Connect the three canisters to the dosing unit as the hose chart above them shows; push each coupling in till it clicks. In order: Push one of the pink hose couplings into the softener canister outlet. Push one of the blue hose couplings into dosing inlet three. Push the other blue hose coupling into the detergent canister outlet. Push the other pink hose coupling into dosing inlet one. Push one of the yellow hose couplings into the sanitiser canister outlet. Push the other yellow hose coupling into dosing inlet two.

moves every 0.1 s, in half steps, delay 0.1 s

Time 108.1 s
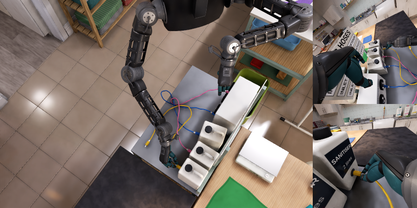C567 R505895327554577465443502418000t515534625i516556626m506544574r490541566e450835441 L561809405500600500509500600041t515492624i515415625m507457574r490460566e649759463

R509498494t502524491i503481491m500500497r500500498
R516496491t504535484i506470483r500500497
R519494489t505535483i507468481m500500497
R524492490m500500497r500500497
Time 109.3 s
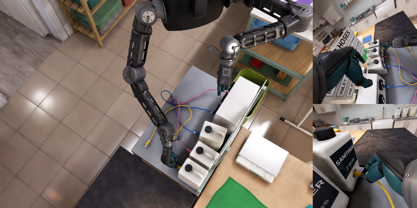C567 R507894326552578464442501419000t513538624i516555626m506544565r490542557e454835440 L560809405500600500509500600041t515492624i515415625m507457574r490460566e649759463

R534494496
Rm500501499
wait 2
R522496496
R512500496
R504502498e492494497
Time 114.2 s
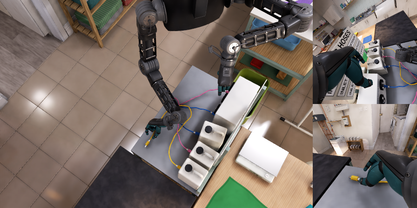C567 R470898370464577446417500555015t515526624i515568625m507543574r490540566e472851462 L561809405500600500509500600041t515492624i515415625m507457574r490460566e649759463

R481534463
R486534471
R491530484
R493522493
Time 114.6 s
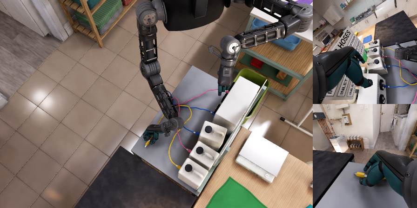C567 R467905364465577447417500556015t515526624i515568625m507543574r490540566e474848456 L561809405500600500509500600041t515492624i515415625m507457574r490460566e649759463

R497512498
Rt499502500i500498500
Rt500507499i501493499m500500498r500500498
Rt500512497i501488497m500500497r500500497
Rt500514496i502486496m500500497
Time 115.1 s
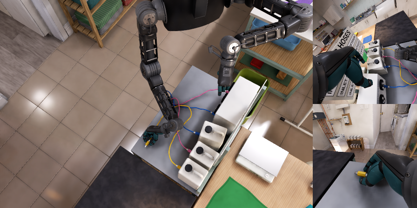C567 R466905363464577447417500556011t517529624i516566625m507543573r490541565e474848456 L561809404500600500509500600041t515492624i515415625m507457574r490460566e649759463

Rt500517494i502483494m500500497r500500497
Rt500516495i502485495m500500497r500500497
Ri502485495m500500497
Ri502484495m500500497r500501497
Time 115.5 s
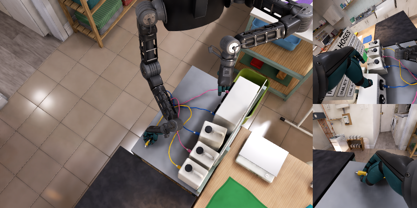C567 R466906363464577446417500555002t517535622i516560623m507543569r490541561e474848456 L561809404500600500509500600041t515492624i515415625m507457574r490460566e649759463

Rt500516494m500500497
R503502502i502483494m500500497r500501497
R507480507
R513454509500496500500t501517494m500501498r500501498
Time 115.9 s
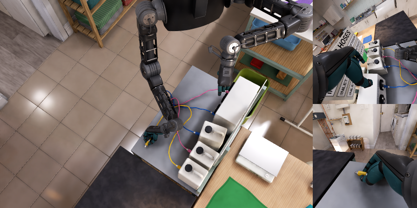C567 R466905363465577447417500555002t516535623i516560624m507543565r490542558e474848456 L561809404500600500509500600041t515492624i515415625m507457574r490460566e649759463

R528444505500480500500t500510497i502489496m500501498r500501498
R548450501500462500500t500508498i501491497e467510531
R563462499500450500500t500506498i501493498m500501498r500501499
R568470495500444500500t501509497i502491497
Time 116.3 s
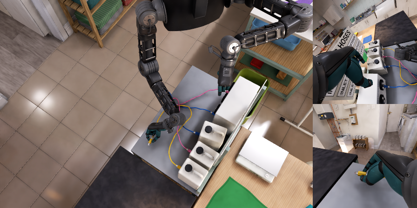C567 R475894364476577441408500538003t516534623i516560624m507544563r490543556e468851462 L561808405500600500509500600041t515492624i515415625m507457574r490460566e649759463

R569474494500444500500t501507498i501493498
R567474497500444500500
R565476503498442499500e452498518
R564480512498444499500e450494517
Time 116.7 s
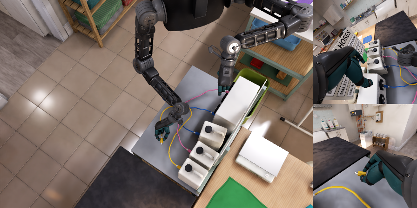C567 R491888363502577436400500496004t516534623i516560624m507545562r490543555e459851467 L561809405500600500509500600041t515492624i515415625m507457574r490460566e649759463

R571482526500450500500t501510497i502491497m500500501e462496518
R582482539500454500500t501507498i501493498e475498519
R584488551498460499500t501506498i501494498e480500523
R579492562498462499500e480500525
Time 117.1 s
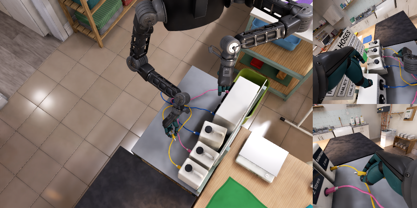C567 R508885370525577441408500460003t516534623i516560624m507545563r490543555e453850471 L561808405500600500509500600041t515492624i515415625m507457574r490460566e649759463

R576494570501464498500t501508498i501492498e483502525
R576494573501464498500t501507498i501493498e485500522
R576496570500464500500t501507499e487500520
R573500574500464500500e490500518
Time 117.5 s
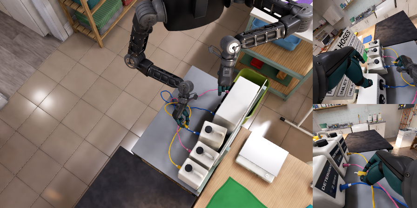C567 R525883385540577450422500437004t516534623i516560625m507545563r490543555e450851476 L561809405500600500509500600041t515492624i515415625m507457574r490460566e649759463

R572504575500468500500e496502517
R571508577500474500500i501492498e505504521
R569512580501482498500t501508498e519508525
R567516583501490498500e529512532
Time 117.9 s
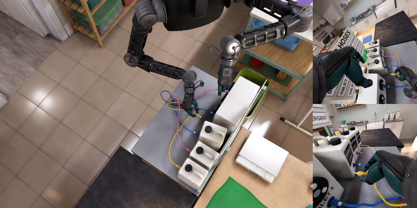C567 R541884403550577460438500422004t516534624i516560625m507545563r490543555e451852481 L561808405500600500509500600041t515492624i515415625m507457574r490460566e649759463

R564520584500494500500e535514533
R562522583500494500500i501491497e535512533
R562524576500494500500e539510528
R563528564500494500500e545508523
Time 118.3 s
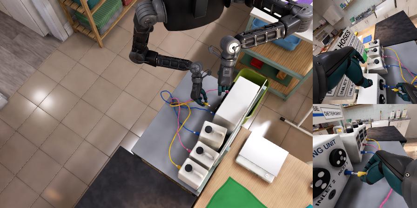C567 R555889421552577463442500419003t515534624i516560625m507545563r490543555e459854488 L561809405500600500509500600041t515492624i515415625m507457574r490460566e649759463

R561532531e549508509
R553530500t503508498e552506494
R540518484t503510497i501490497
R527508485t503512496i502488496
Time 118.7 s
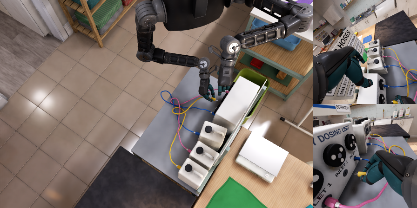C567 R567895426553577464443500418003t516534624i516560625m507545563r490543555e470856488 L561808405500600500509500600041t515492624i515415625m507457574r490460566e649759463

R514502490t502510497i501490497
Rt502508498i501491498
hold
hold
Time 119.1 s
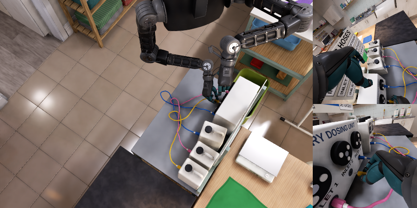C567 R570896424553577464443500418003t517534624i516560625m507545563r490543555e472856487 L561809405500600500509500600041t515492624i515415625m507457574r490460566e649759463

R507498497
R513496495500502500500
R514496493
R512496493502502501500
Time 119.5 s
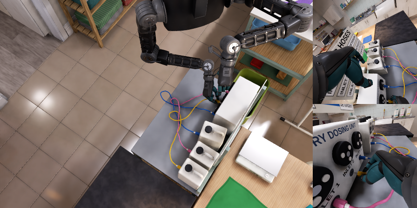C567 R572895423552577464443500418003t517534624i515560625m507545563r490543555e474856487 L561809405500600500509500600041t515492624i515415625m507457574r490460566e649759463

R509498494
R508500496
R504502498
R504500498
